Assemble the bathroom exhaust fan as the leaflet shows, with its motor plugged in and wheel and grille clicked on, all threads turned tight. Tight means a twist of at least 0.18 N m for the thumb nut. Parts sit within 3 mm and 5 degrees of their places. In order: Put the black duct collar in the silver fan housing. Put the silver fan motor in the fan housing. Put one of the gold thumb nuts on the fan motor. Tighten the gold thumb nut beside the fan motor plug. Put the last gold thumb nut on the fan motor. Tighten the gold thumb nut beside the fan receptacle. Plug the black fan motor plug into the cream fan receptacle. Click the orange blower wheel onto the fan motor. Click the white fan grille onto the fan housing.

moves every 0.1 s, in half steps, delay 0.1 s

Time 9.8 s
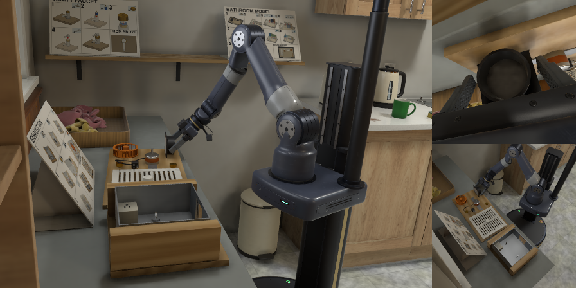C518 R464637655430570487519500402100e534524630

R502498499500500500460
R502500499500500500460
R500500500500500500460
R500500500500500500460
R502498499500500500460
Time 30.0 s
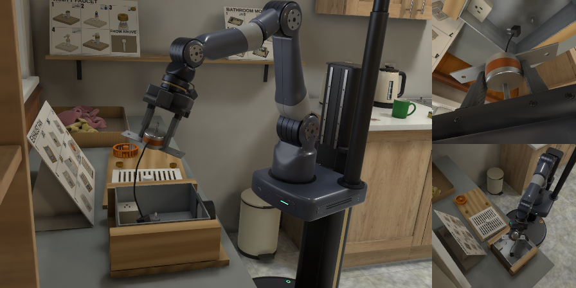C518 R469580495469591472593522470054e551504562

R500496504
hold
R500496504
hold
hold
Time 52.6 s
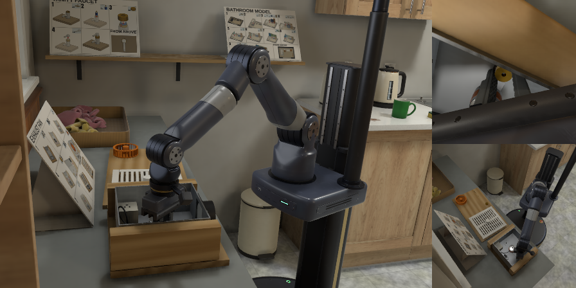C518 R478638479500600501430500429025e527534530

R506500501497620499500
R506500501497622499500
R504500500499622498500
R504500500499614498500
R504500500499572498500
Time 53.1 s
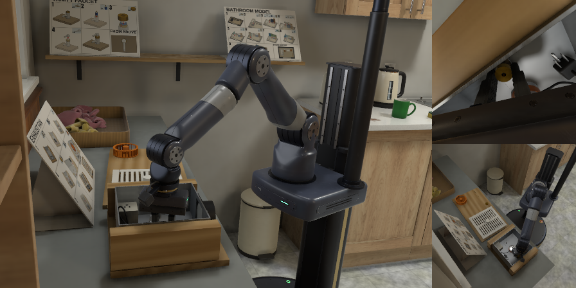C518 R478638479500600500402500521025e527534530

hold
hold
hold
R503500501500502500510
R503500501500502500507
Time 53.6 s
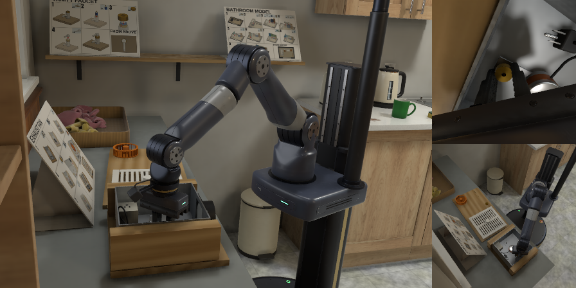C518 R478638479500600500414500551025e527534530

hold
R501498502
R501498502497472499500
R501496502498426501500
R501496502500394500500
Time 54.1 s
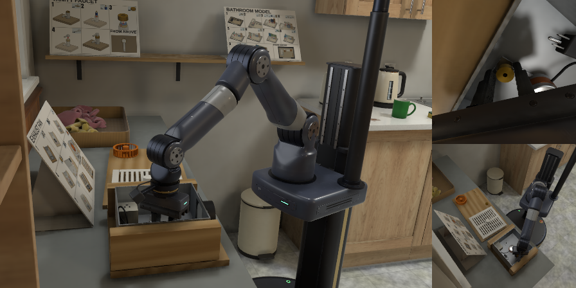C518 R478638479500600499404500528032e527533530

R501496502500380500500
R501498502500378500500
R501498502500378500500
R501500502500380500500
R499498503500382500500
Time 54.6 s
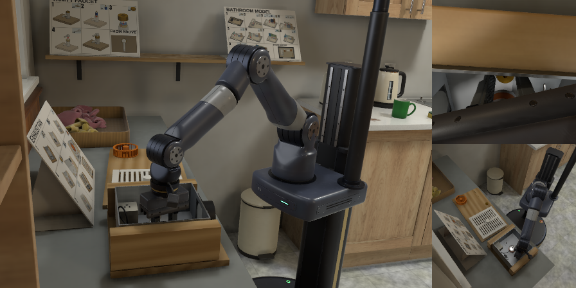C518 R478638479501600500425501434032e527534530

R500498504500380500500
R502498503500378500500
R501498502498378501500
R501498502498382501500
R501498502501382502500
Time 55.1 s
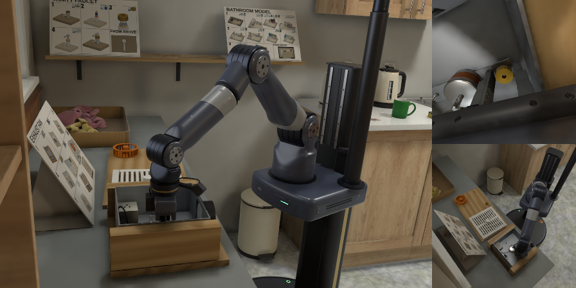C518 R478638479501600500537500407032e527534530

R501498502501378502500
R501498502500380500500
R499498503500380500500
R499498503500380500500
R501498502500380500500
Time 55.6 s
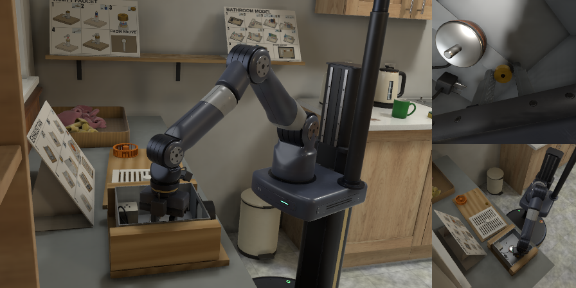C518 R478638479500600500600500493032e527534530

R501498502500378500500
R501498502501380502500
R501498502501382502500
R501498502500380500500
R501498502500380500500
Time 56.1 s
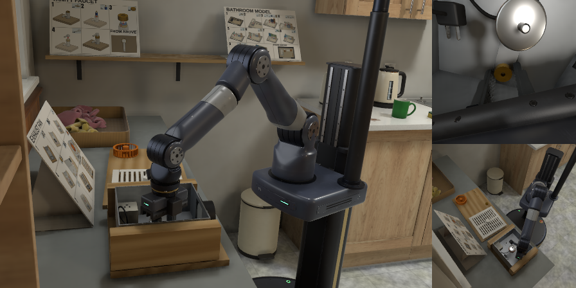C518 R478638479500600501559500581032e527534530

R502498503498378501500
R502498503498380501500
R499498503500380500500
R501500502500406500468
R501498502500456500500
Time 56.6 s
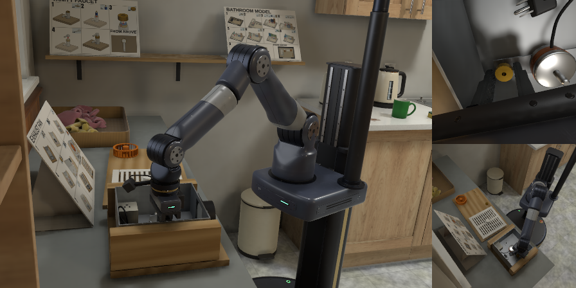C518 R478638479500600500454500589032e527533530

hold
hold
R500498500500528500500
R500498500500574500500
R500498500500608500500
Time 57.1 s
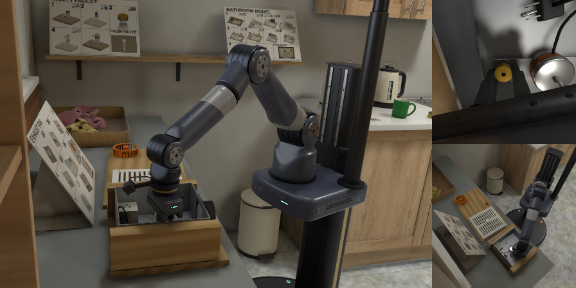C518 R478638479500600500458500591025e527534530

R501498502500620500500
R501498502500622500500
R501498502500620500500
R502498503500622500500
R502498503500622500500
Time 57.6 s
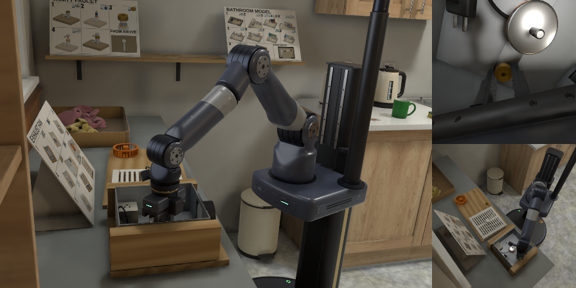C518 R478638479500600500562500578025e527534530

R502498503500620500500
R503498505500618500500
R503498505500618500500
R503498505500620500500
R504498507499622498500
